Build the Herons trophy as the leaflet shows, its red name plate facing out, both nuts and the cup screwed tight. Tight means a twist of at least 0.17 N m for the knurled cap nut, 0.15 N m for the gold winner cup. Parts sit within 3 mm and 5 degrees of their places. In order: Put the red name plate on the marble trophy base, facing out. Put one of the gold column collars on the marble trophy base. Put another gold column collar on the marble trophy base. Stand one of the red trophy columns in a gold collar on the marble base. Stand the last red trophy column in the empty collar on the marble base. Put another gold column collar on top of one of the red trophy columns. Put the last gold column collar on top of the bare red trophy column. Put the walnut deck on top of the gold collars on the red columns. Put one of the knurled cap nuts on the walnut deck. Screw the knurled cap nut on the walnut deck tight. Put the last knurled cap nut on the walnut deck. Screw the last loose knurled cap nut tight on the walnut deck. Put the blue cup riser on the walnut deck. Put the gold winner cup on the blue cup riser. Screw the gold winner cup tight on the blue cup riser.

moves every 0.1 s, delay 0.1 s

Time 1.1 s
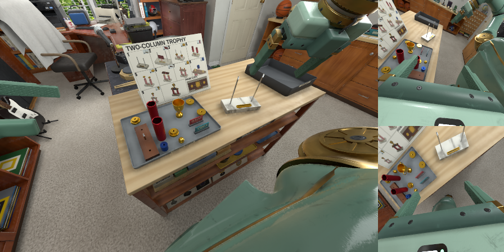C550 R553541325492592538600507503110e618499264 L443534288585536539547484413110e384568220

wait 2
R498500499499499501500
R496501497498499503500
R493502496497498504500e501501501
R489502495496497506500e500500501 L501499499
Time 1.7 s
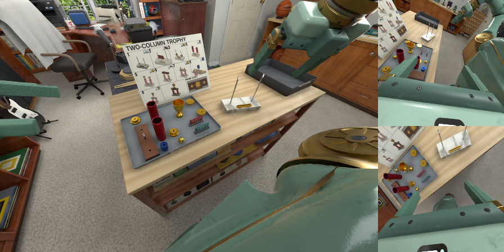C550 R552541324489593536599510504110e618500265 L443534288585536539547484413110e384568220

R486501494495497508500e501502503
R483501492494496510500e502505504
R480500490494495511500e503505505
R478498489493495513500e503506506
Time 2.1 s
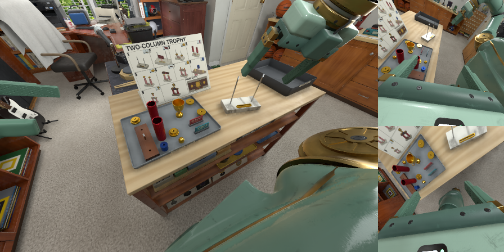C550 R545542321475593527597523509110e618501266 L443534288585536539547484413110e384568220

R475496488491495516500e503507506
R473493487490494518500e503508507
R471488487490494519500e503508508
R470484487489495521500e503508508
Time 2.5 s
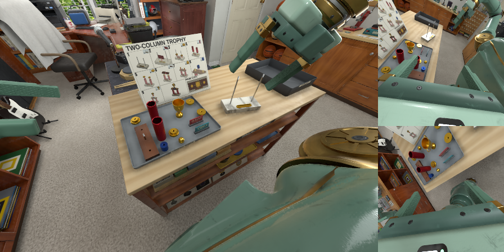C550 R534539316452587512588547511110e620503269 L443534288585536539547484413110e384568220

R470479487488497523500e504510509
R470474489487498525500e504511510
R472469491486498526500e503511511
R474463495485500528500e503512511
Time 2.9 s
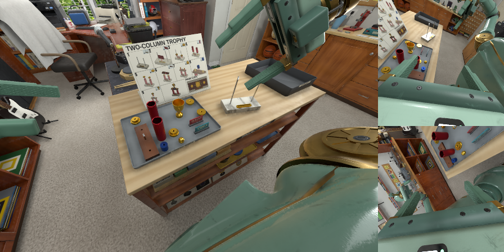C550 R520530311425565495565576503110e621507273 L443534288585536539547484413110e384568220

R477458500484502528500e503512511
R482456505483503528500e502512512
R486454512481505528500e502513513
R491454520479507528500e501513514
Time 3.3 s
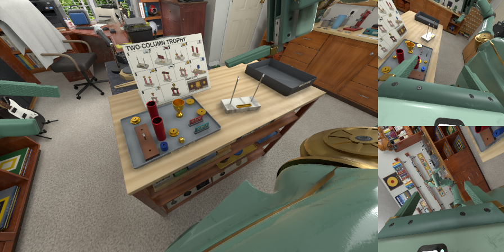C550 R511512312405527486529593479110e622511278 L443534288585536539547484413110e384568220

R496456527476509527500e501514514
R500461534475510525500e500513514
R504467541473511523500e500514514
R507477546471512520500e499515515
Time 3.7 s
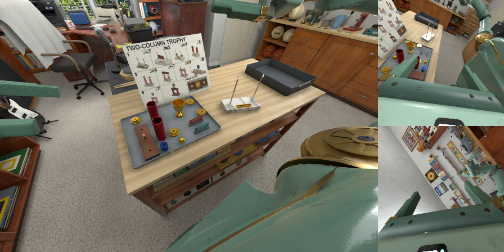C550 R509494325401486498489583445110e622516284 L443534288585536539547484413110e384568220

R509486551468512518500e499515515
R509497552467511515500e497513515
R507510552465510511500e497514515
R505521549464509508500e496514515
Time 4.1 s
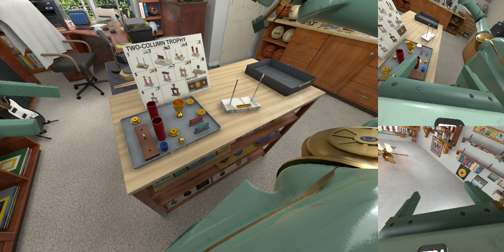C550 R513490347409468526462543418110e621522290 L443534288585536539547484413110e384568220

R502530544463507506500e495515516
R498538536462504503500e494514515
R493545527462501501500e494513515
R489550516463498498500e493512515
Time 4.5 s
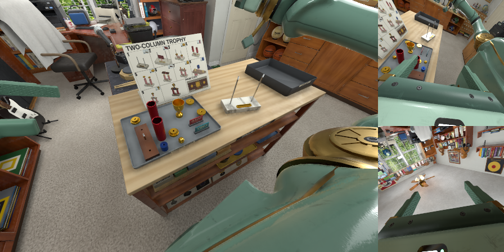C550 R512505365414484548453489412110e619528297 L443534288585536539547484413110e384568220

R484554506469495491500e491515518
R481553497481493482500e488516521
R481548491492491476500e486514522
R483543487498488474500
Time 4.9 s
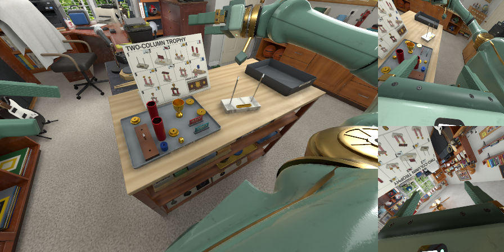C550 R505528366411519542454466418110e615534305 L443534288585536539547484413110e384568220

R486537483500486474500
R490534481502485474500e482506522
R493530482504485474500e481501521
R496526482505484474500e480497520
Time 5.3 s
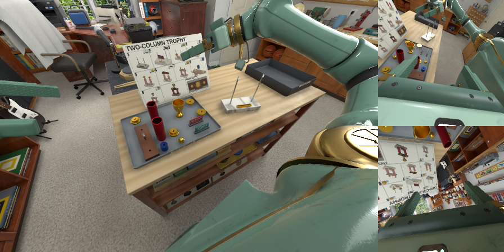C550 R499544359418552524463484408110e607539314 L443534288585536539547484413110e384568220

R499522484506483475500
R503517486507483477500
R506513488508483478500
R507510491508484479500e481491513
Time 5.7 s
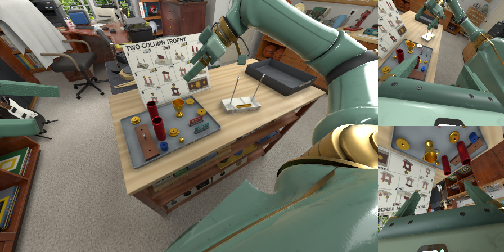C550 R500553353437577512486503401110e599537322 L443534288585536539547484413110e384568220

R508507494509485479500e481489512
R509503497509485481500e483489510
R509501499509486482500
R509499500509487484500
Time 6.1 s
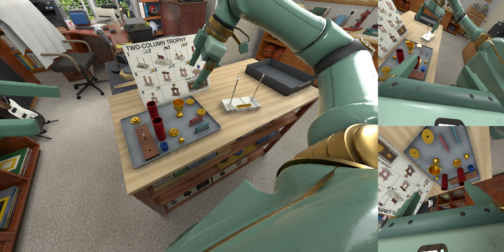C550 R503555351460591511513517402110e591533327 L443534288585536539547484413110e384568220

R509497501508488485500
R508495503507490487500
R507494504507491488500
R505494503506492490500
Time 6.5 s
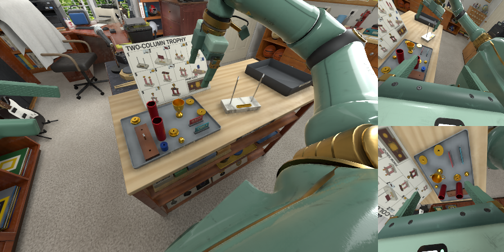C550 R507554352478596517534524409110e586530330 L443534288585536539547484413110e384568220

R504495502505494492500
R504496502505495493500
R503496502504496495500
R502497501502497497500
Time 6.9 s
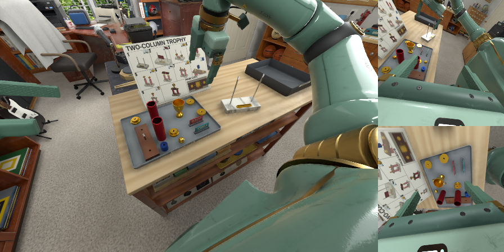C550 R509552353487597523546526415110e582527331 L443534288585536539547484413110e384568220

R501498500501499498500
hold
hold
hold
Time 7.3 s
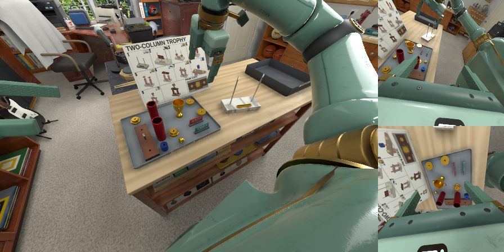C550 R509551354489597524547526416110e581526331 L443534288585536539547484413110e384568220

hold
hold
R501499500
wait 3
R501511498498500499488
R501525498496500498467
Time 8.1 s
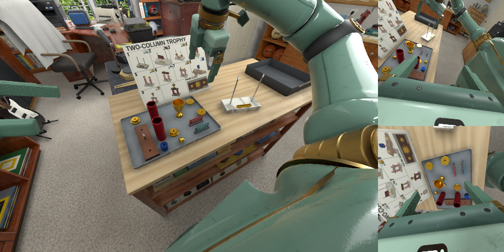C550 R509551354489597524547526416110e581526331 L443534288585536539547484413110e384568220

R502536499495500498500
R502543498494500497479
R503546498493500497500
R503547498493500497480
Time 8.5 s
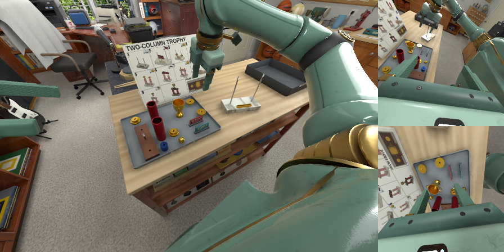C550 R510566353493598516548517414056e582532332 L443534288585536539547484413110e384568220

R503546498493500497500
R502546498493500497482
R502545498494500498500
R502542498495501498500
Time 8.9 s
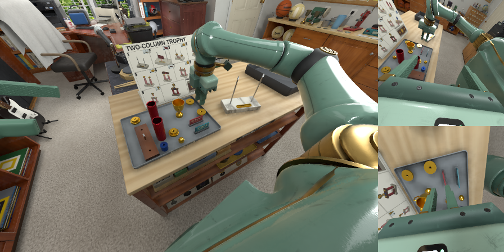C550 R511587352498600505549505413018e582541332 L443534288585536539547484413110e384568220

R501531498
R501521499499500500500
R500510499
hold
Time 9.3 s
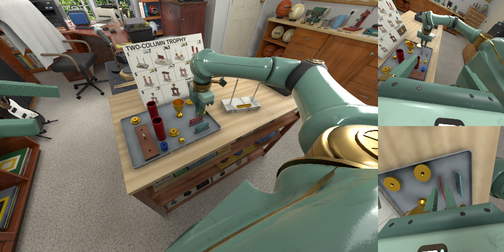C550 R511602352500600500548500412018e581547332 L443534288585536539547484413110e384568220

R500499500
hold
hold
hold
R499506498500499500500
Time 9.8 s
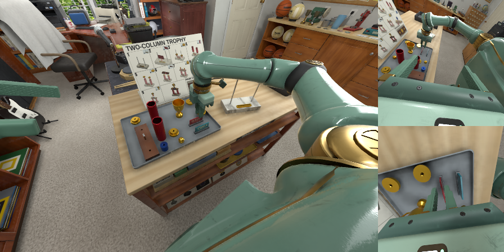C550 R511603352500600500548500412018e581547332 L443534288585536539547484413110e384568220

R497513496
R498514496
R499512498
R500506499
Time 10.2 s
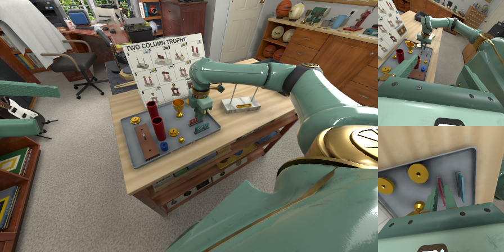C550 R510608351500600500549500413018e581549332 L443534288585536539547484413110e384568220

hold
hold
R500499500501500500482
hold
hold
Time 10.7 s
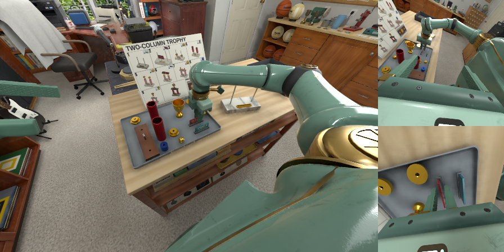C550 R510609351500600500549500413010e581550332 L443534288585536539547484413110e384568220

hold
hold
hold
R504488500500501500500
R511476502500502500500
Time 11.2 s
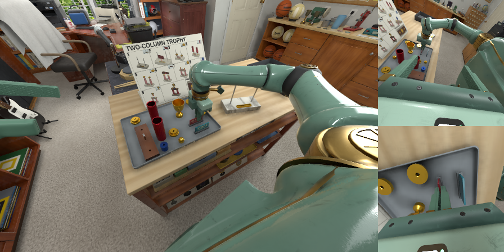C550 R510608350500600500549500413003e581550332 L443534288585536539547484413110e384568220

R525473508500504500500
R538475512499506500500
R544477514499507500500
R544477514500507499500
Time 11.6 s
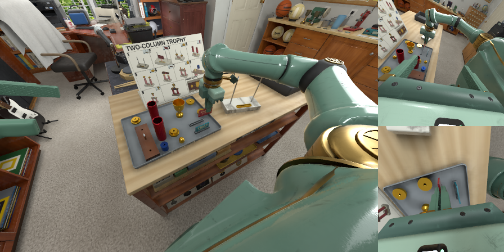C550 R523597355499600500543500409003e589545329 L443534288585536539547484413110e384568220

R545478514500507499500
R546482514500508500500
R548485516500508500500
R548488516500507499500
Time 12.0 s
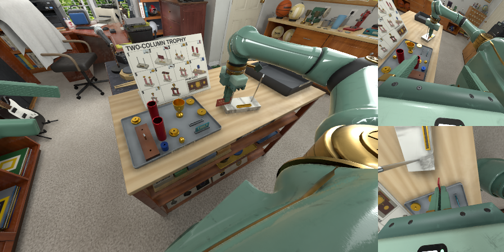C550 R543588361499600500532500405003e601541320 L443534288585536539547484413110e384568220

R548492515500507499500
R549494515500507500500
R548496515500507500500
R544499515501507499500
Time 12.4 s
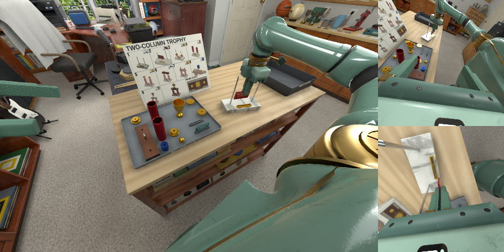C550 R564585368499600499521500402003e609539313 L443534288585536539547484413110e384568220

R528508510501504499500
R511515503
R502511500
hold
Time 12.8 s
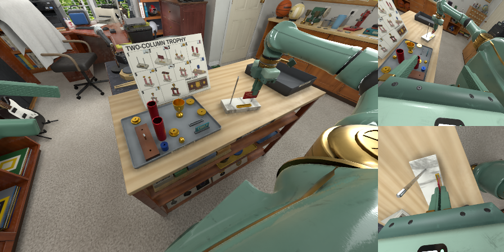C550 R574589372500600500517500401003e612538309 L443534288585536539547484413110e384568220

hold
hold
R500500500
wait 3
R498509502500500504500
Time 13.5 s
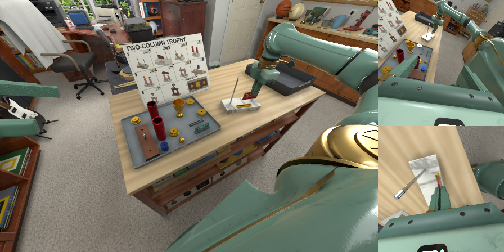C550 R574590372500600500517500401003e612538309 L443534288585536539547484413110e384568220

R496518504499500507500
R496519504499499506500
R497516502500499505500
R498511501
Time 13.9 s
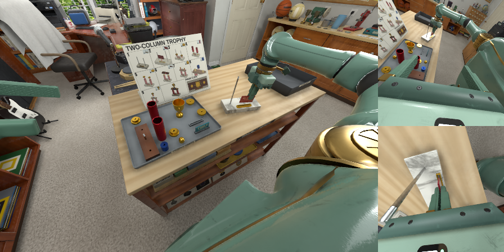C550 R573597373492600498518500402003e611539310 L443534288585536539547484413110e384568219

R500508500500500501500
R501507499
R502505500
R504502500
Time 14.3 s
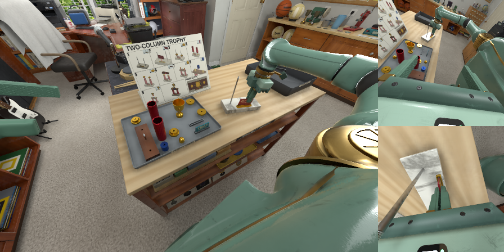C550 R573601373490600498518500402003e611539310 L443534288585536539547484413110e384568220

R504500500
R503500500501500497500
R502501500501500493500
R502502500501500493500
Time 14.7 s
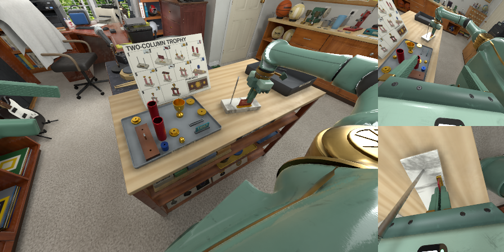C550 R573601374493600499518500402003e612539310 L443534288585536539547484413110e384568220

R502502500501500494500
R502503500501501496500
R501504500
R501504500500500499500
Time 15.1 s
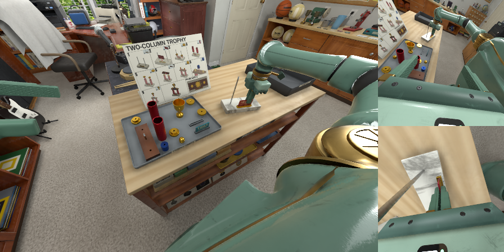C550 R573602374499600500518500402003e611540311 L443534288585536539547484413110e384568220

R501504500
hold
hold
hold
R502502499500500499519
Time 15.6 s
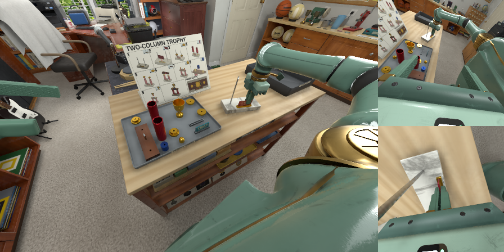C550 R573603374499600500518500402003e610540311 L443534288585536539547484413110e384568220

hold
R501501500
hold
hold
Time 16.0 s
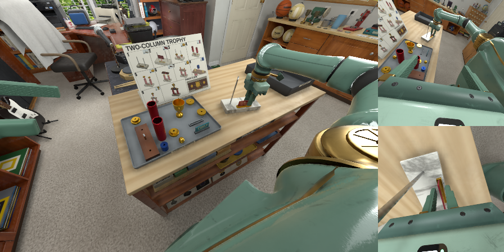C550 R573604374500600500518500402022e610540311 L443534288585536539547484413110e384568220

hold
hold
R500487499501498500504
R500474499502495500500
R501468500504489500500
